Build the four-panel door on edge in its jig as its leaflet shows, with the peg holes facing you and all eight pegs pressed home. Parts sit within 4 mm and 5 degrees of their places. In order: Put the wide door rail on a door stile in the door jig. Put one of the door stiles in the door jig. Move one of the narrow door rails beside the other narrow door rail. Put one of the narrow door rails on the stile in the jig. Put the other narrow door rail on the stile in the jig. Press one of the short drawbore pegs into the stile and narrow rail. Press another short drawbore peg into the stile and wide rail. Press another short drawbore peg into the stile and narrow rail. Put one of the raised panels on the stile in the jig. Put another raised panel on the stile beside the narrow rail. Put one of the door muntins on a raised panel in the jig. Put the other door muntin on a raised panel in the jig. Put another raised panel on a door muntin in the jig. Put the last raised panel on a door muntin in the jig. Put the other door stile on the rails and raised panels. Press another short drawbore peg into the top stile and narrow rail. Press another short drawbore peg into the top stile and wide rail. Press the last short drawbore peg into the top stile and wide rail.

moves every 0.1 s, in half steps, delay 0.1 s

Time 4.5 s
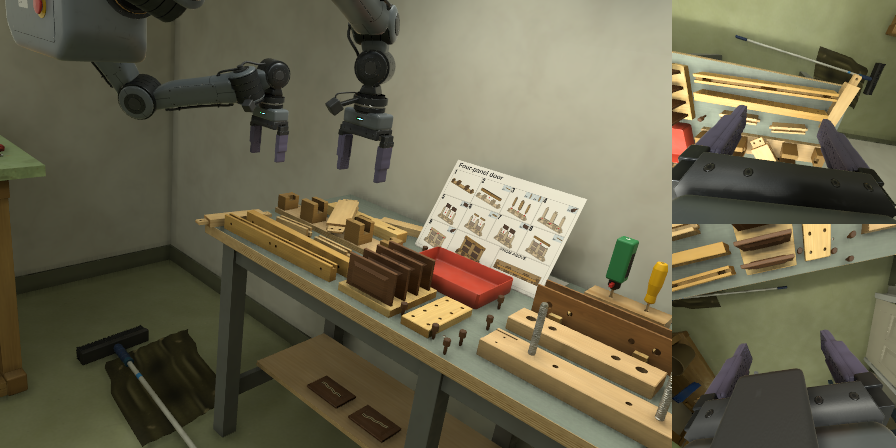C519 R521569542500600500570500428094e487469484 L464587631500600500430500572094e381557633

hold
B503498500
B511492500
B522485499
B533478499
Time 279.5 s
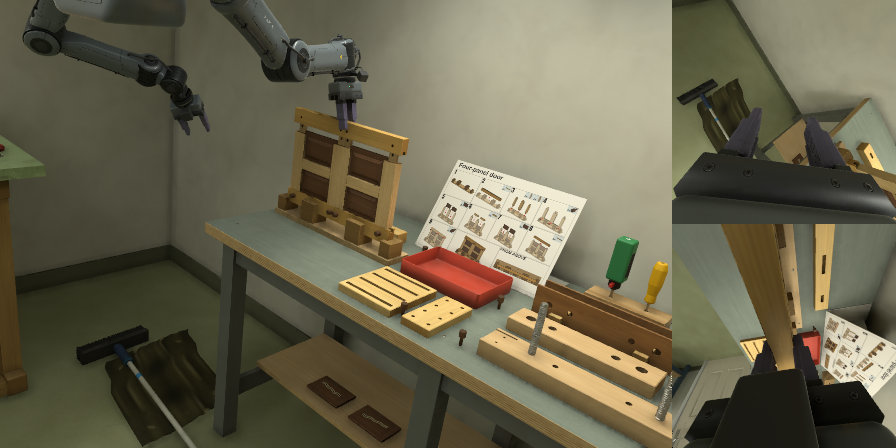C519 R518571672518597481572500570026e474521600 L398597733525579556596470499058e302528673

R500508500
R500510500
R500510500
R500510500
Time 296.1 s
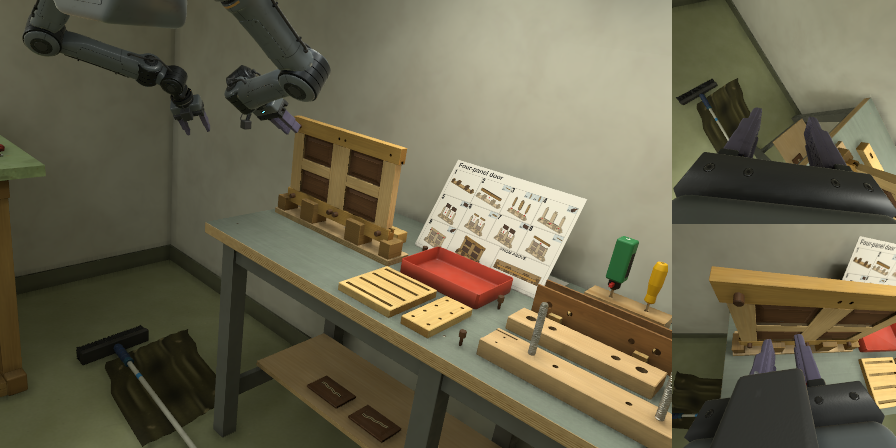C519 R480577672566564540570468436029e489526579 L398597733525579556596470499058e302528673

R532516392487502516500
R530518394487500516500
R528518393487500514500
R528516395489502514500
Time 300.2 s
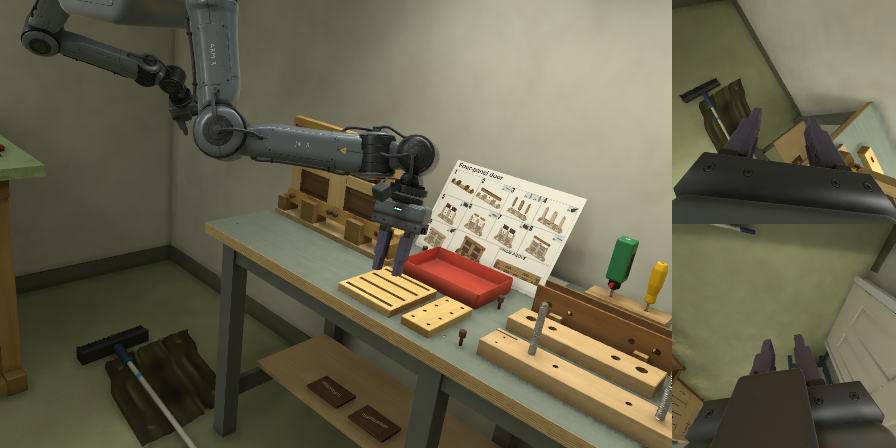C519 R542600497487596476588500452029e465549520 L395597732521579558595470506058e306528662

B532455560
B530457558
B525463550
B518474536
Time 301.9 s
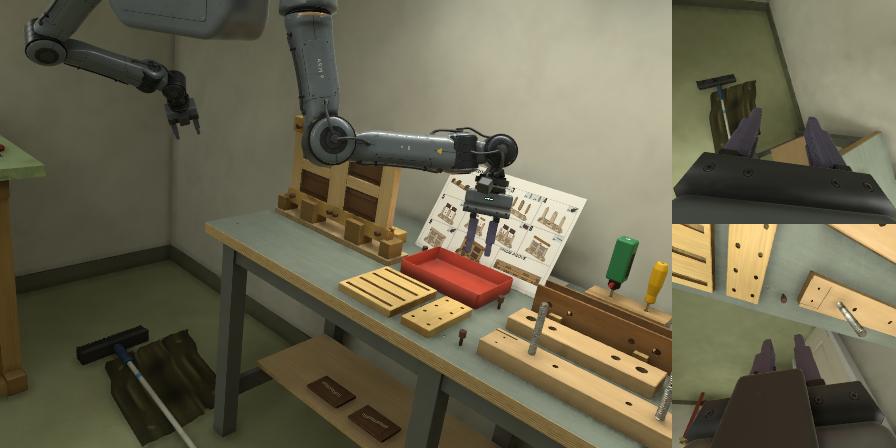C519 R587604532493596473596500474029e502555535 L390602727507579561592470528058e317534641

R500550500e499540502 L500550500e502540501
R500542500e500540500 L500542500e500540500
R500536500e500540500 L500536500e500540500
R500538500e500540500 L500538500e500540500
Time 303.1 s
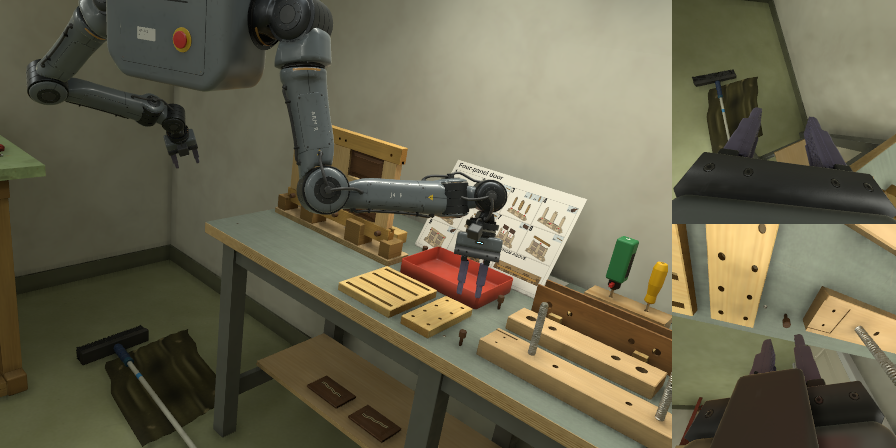C519 R587626532493596473596500474029e502576535 L390624727507579561591470527058e317555641

hold
R501504498
R501524487
R500548475
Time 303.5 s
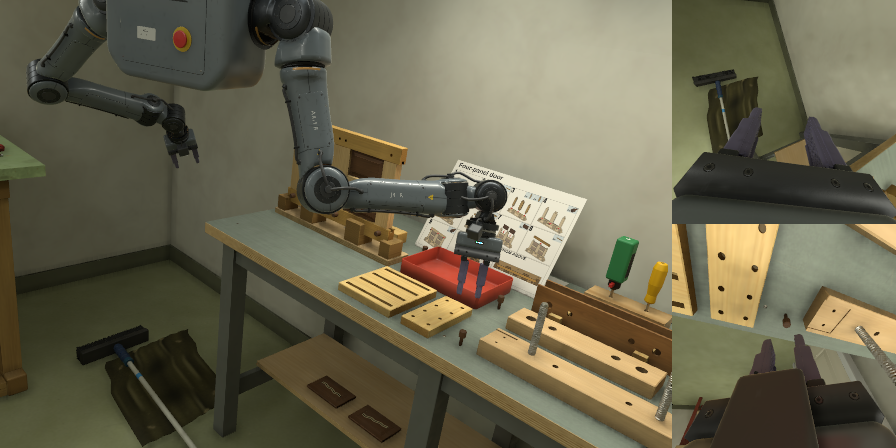C519 R587627532493596473596500474029e502577535 L390624727507579561592470527058e317555641

R497562473500502500500
R497564477
R497554485
R497542489
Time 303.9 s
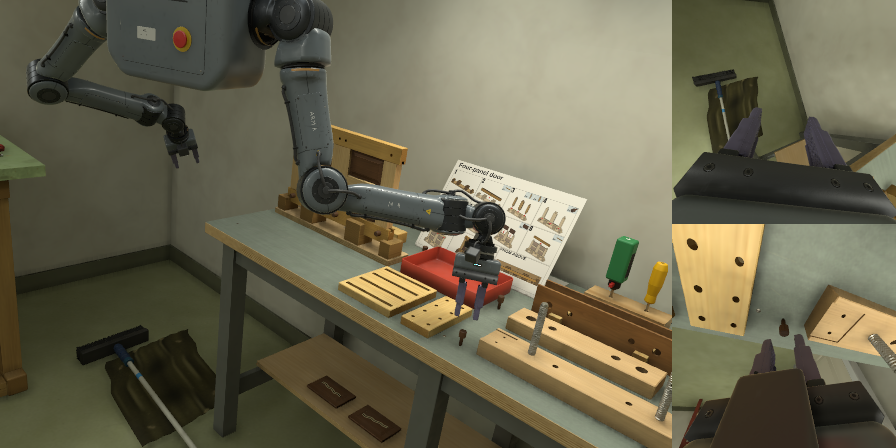C519 R586641526492596473596500473029e501577538 L390624727507579561592470527058e317556641

R498530492
R499522493
R500512496
hold
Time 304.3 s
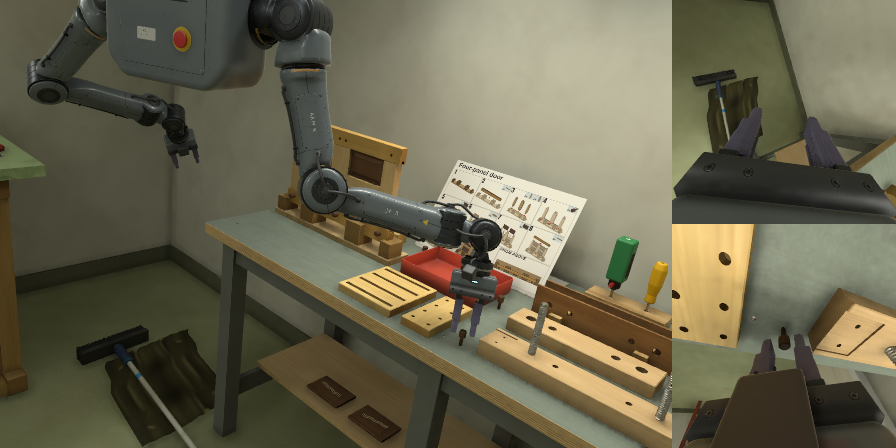C519 R586647524492596473596500473029e502578539 L390624727507579561592470527058e317556641

hold
R500500500500500500472
hold
hold
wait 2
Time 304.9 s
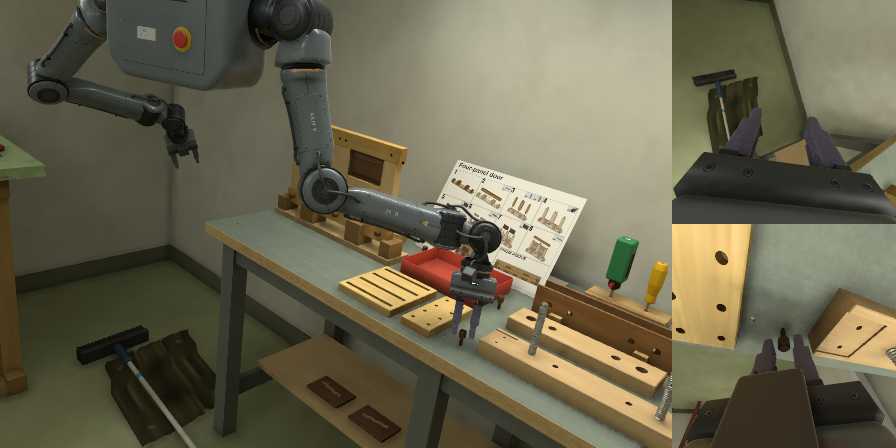C519 R586647524493596473596500473015e502578539 L390624727507579561592470527058e317556641

hold
hold
hold
R500492500
R499482502
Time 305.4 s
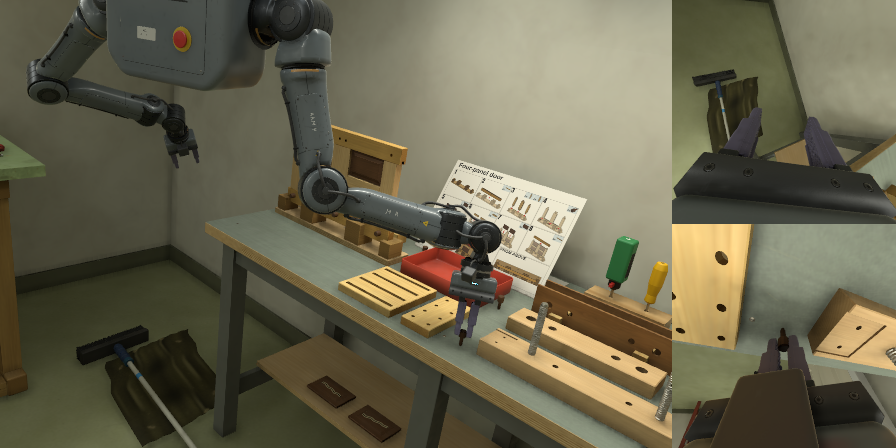C519 R586646524493596473596500473015e502578539 L390624727507579561592470527058e317556641

R499472506498498492500
R497464514495494481500
R487460527494490474500
R481456542493488471500
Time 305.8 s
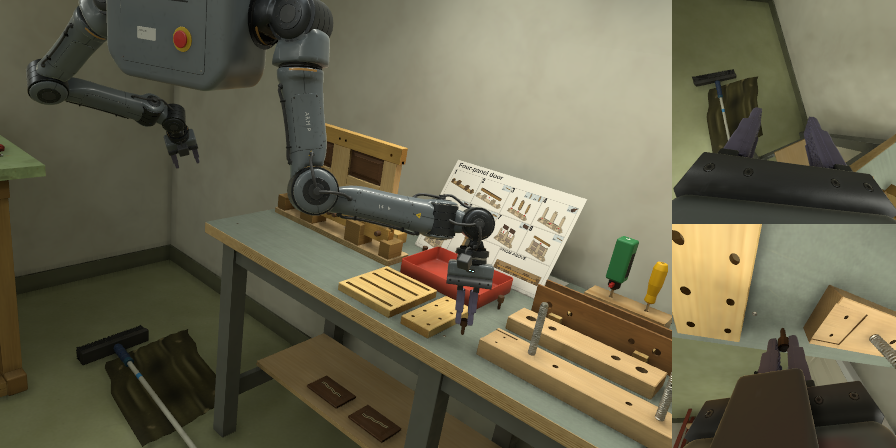C519 R585638528506595470596487477015e493578535 L390624727507579561592470527058e317556641

R478454552495488468500
R475458557498488467500
R473460561501486466500
R473462565503486465500e473466430
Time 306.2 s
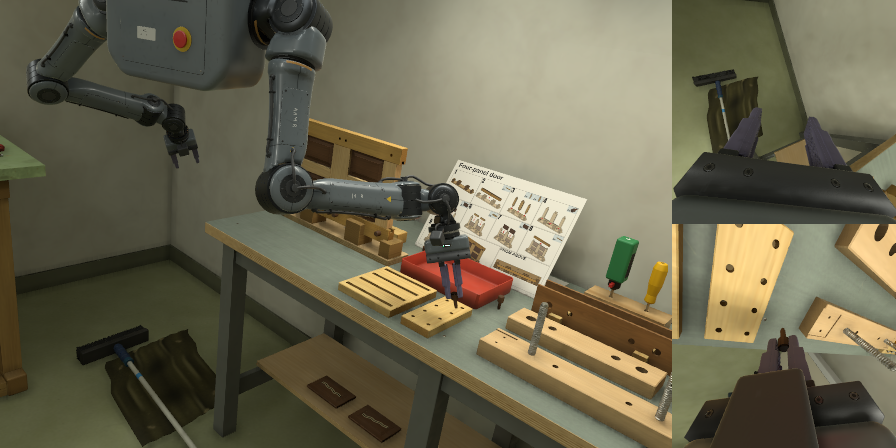C519 R580629540533589469592462487015e480574521 L390624727507579561592471527058e317556641

R472462567507486467500
R471460569509486468500
R471460569510484469500
R468460569512484470500e555456451
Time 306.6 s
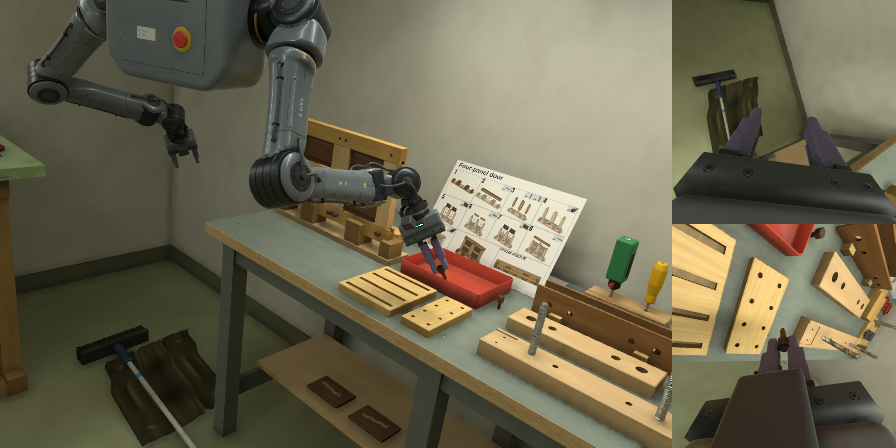C519 R573620555557579480580441494015e485563504 L390624727507579561592470527058e317556641

R465460572516484472500e541478479
R465460572517484473500
R466458573521484475500
R465456575523486476500
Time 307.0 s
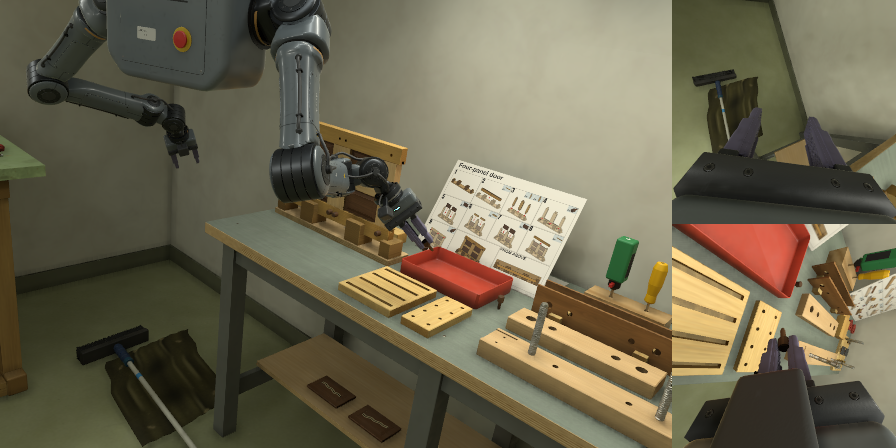C519 R566610572574567498567426494015e489560501 L390624727507579561592470527058e317556641

R464456576524486477500
R463456578528484479500
R463456575529486482500
R461456574529486484500e493504505
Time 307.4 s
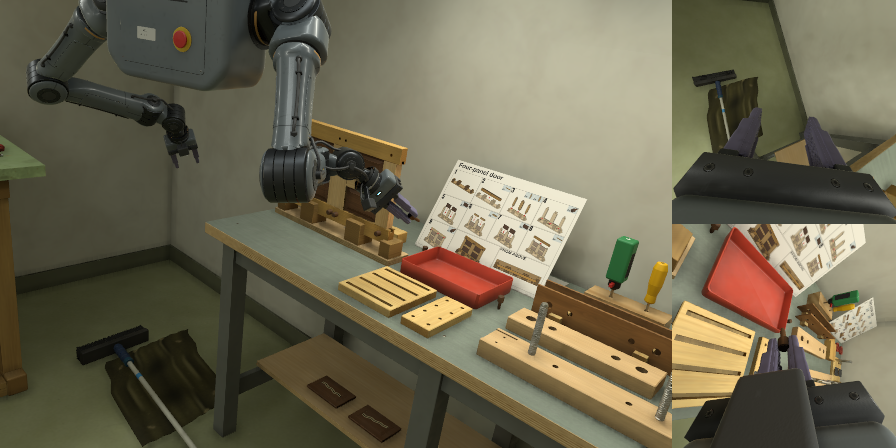C519 R558601588583553518556418485015e484562504 L391624727507579561592470527058e317556641

R459456578533486486500e499504506
R460456576534488489500
R459456578534488492500
R459456578535488494500
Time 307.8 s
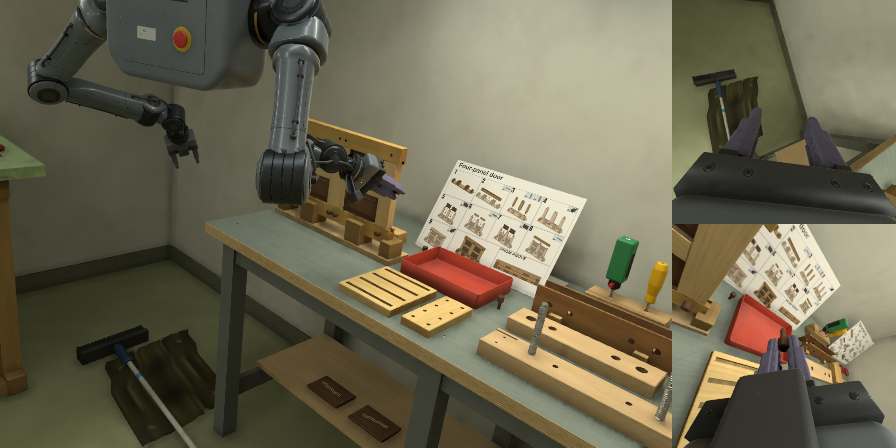C519 R549591606584538538550419469015e483565506 L390624727507579561592471527058e317556641

R462454577536490497500
R464456576535492499500
R473464572531494501500
R486472561526496503500
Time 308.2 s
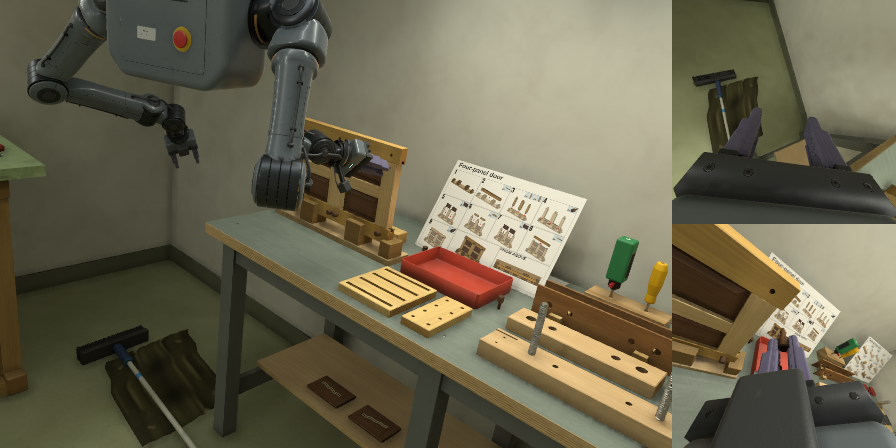C519 R541581623582526551552429452015e480570514 L390624727507579561592471527058e317555641

R500482546520498502500
R508490532513498501500
R506494517506498501500
hold
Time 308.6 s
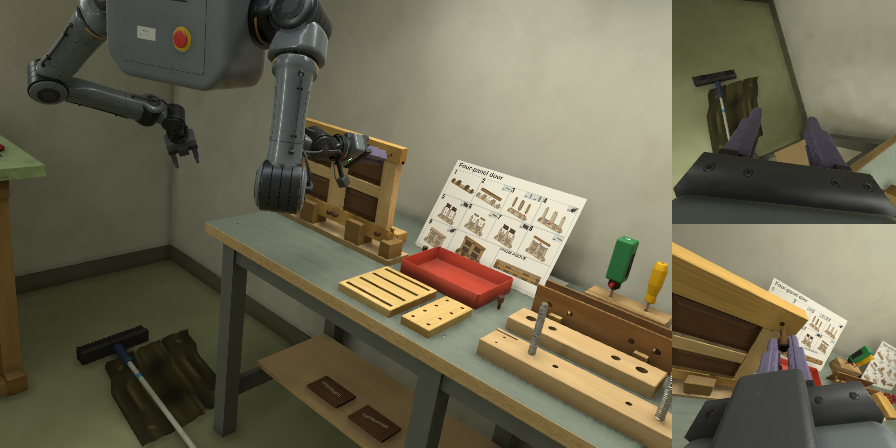C519 R542578630581521554553436445015e482573519 L391624727507579561592470527058e317555641

hold
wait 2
R503502504
R508502507
R508500507
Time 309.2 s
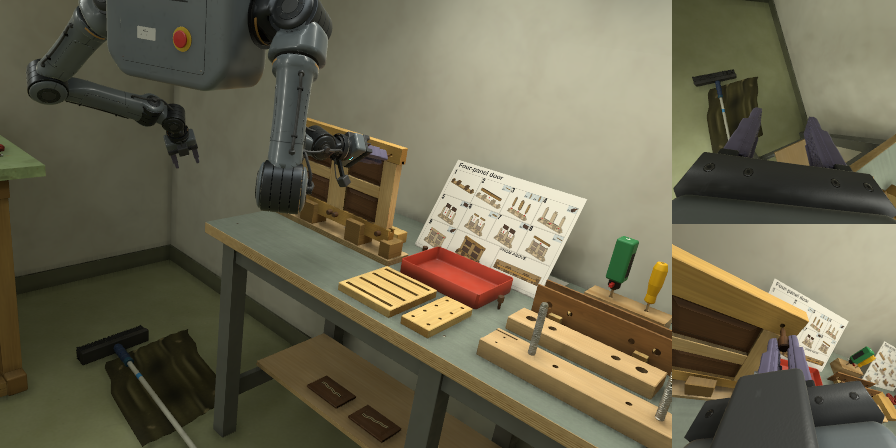C519 R542579631581521554554436445015e482573520 L390624727507579561592470527058e317556641

R506500506
R506500506
R508500507
R508500507
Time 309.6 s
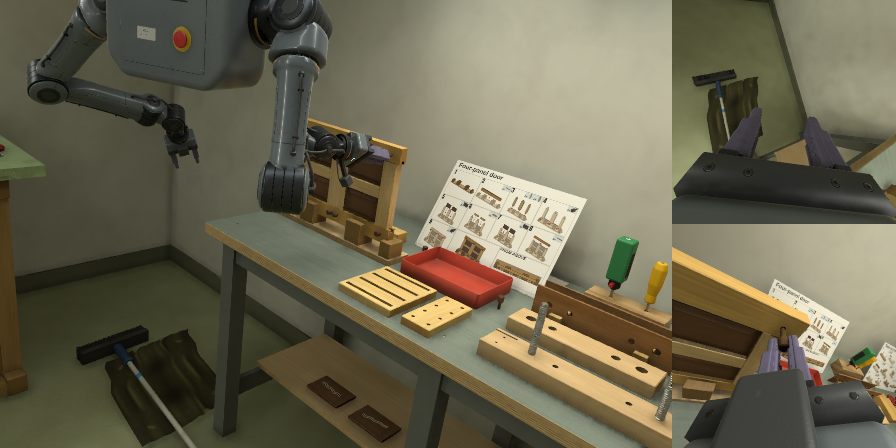C519 R544579632581521554554436445015e483574521 L390624727507579561592470527058e317555641

R506500506
R505500507
R505500507
R506500506
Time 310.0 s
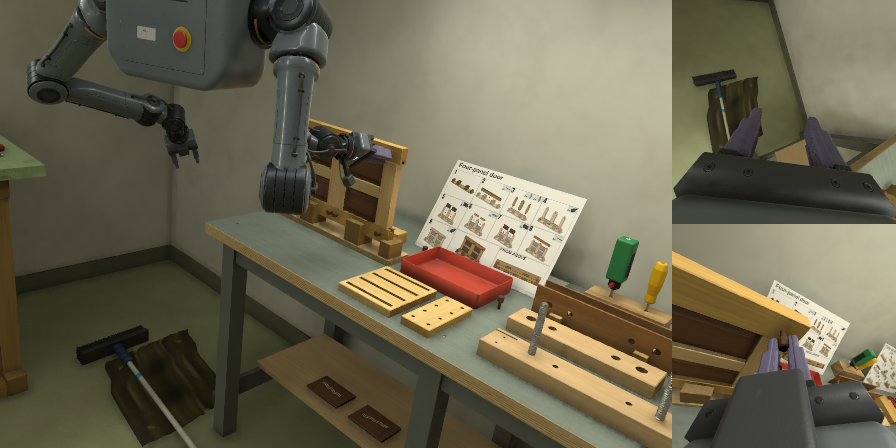C519 R545579633581521554553435445015e484574523 L390624727507579561592470527058e317555641

R506502506
R507502508
R507500508
hold
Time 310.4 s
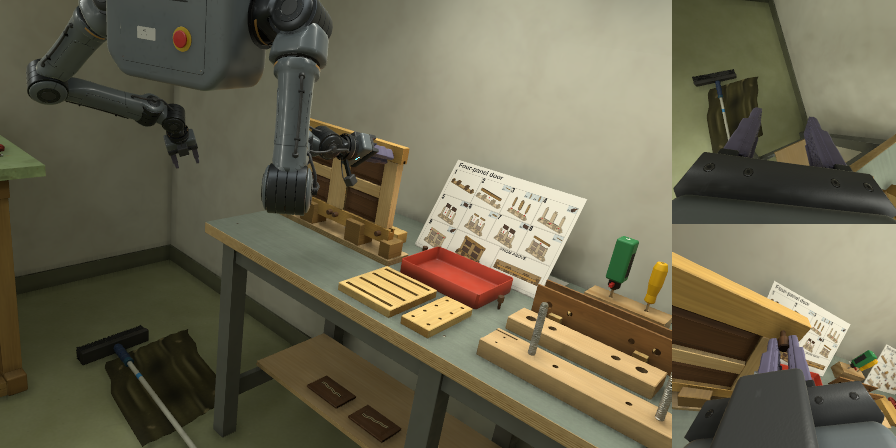C519 R547578635581521554553435445015e485575524 L390624727507579561592470527058e317555641

hold
hold
R503500504499500502500
R506500506498500503500
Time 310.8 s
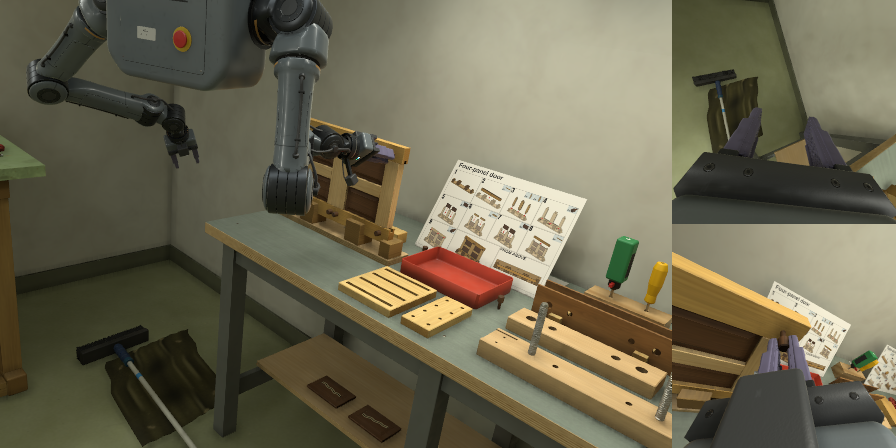C519 R547578635581522554554436445015e485575525 L390624727507579561592470527058e317555641

R508500507494500506500
R509500509
R510500510496500503500
R510500510
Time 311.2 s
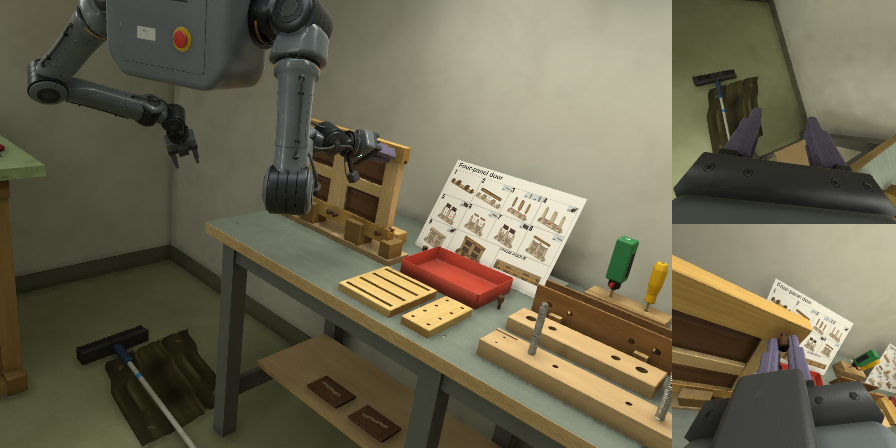C519 R548578637581525553555436447015e485576527 L390624727507579561592471527058e317555641

R510500510
R512500511
R515502515e516504511
R516502516e518504512
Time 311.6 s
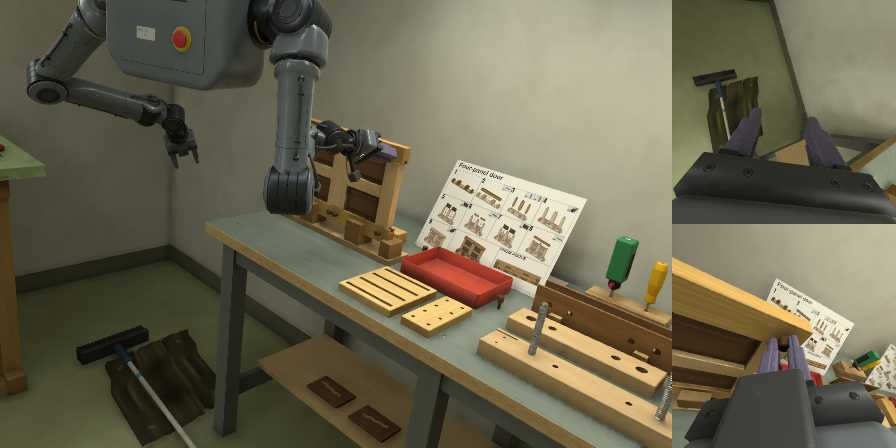C519 R550578638581526553555436447015e486577529 L390624726507579561592471527058e317556641

R515502515
R515502515
R518502517
R516500516
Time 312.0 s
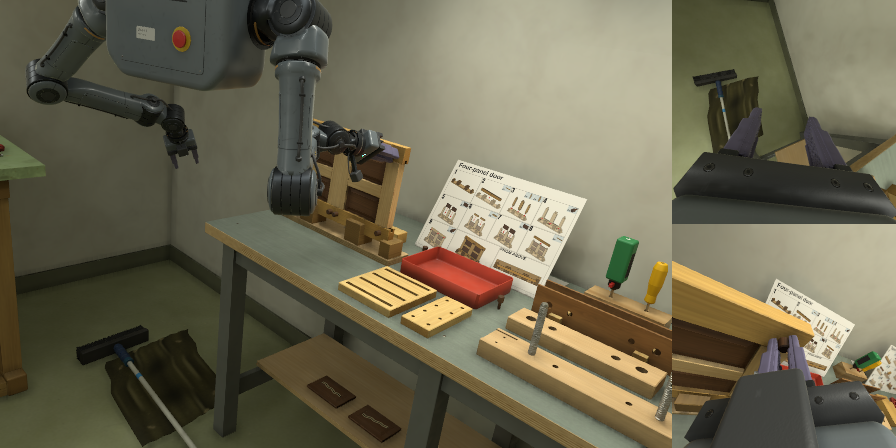C519 R551578638581526553556436447015e487577530 L390624726507579561592471527058e317556641

hold
hold
R502500501503500499500
R490500490505500496500
R485500485505500496500
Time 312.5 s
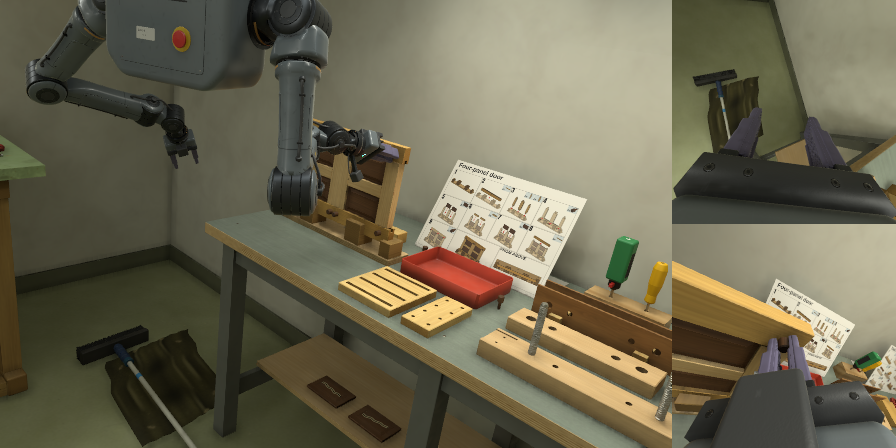C519 R550578638581525554555436447015e487576528 L390624727507579561591470527058e317556641

R484500484505500496500
R490500492
hold
hold
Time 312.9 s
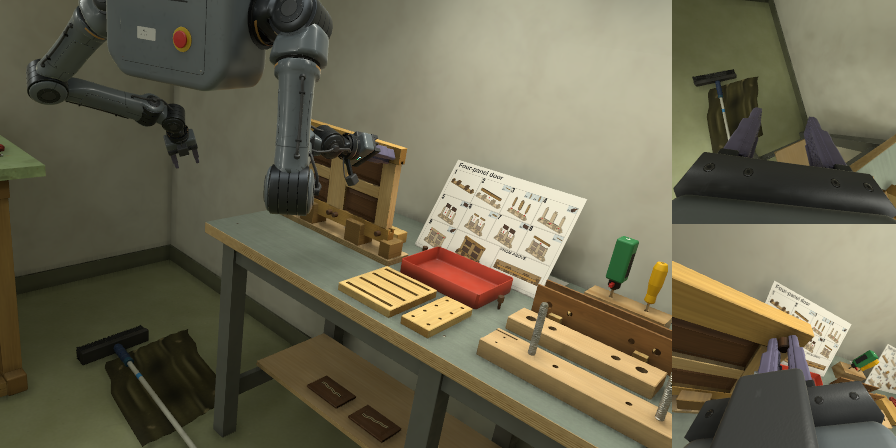C519 R547579636581521554553436445015e485575525 L390624727507579561591470527058e317556641

R500500500500500500515
R497500498500500500514
R482496488
R466494474
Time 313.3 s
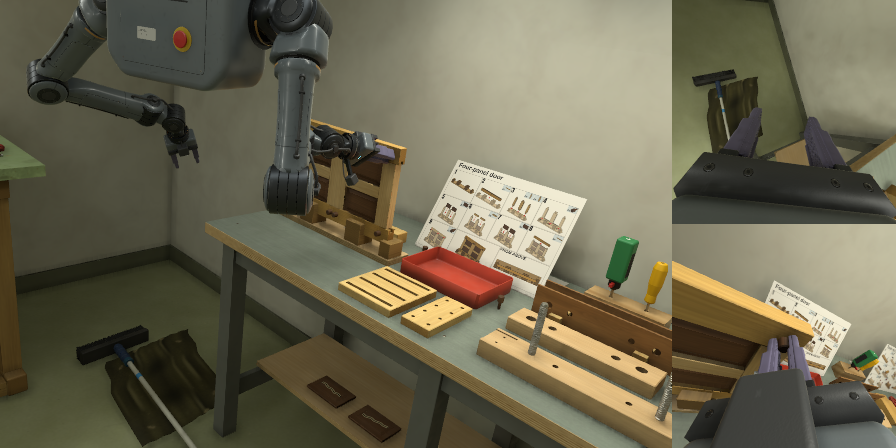C519 R546578635581522554553436445020e484575524 L391624727507579561591470527058e317556641

R459504459
R461520446
R473544434
R484562429
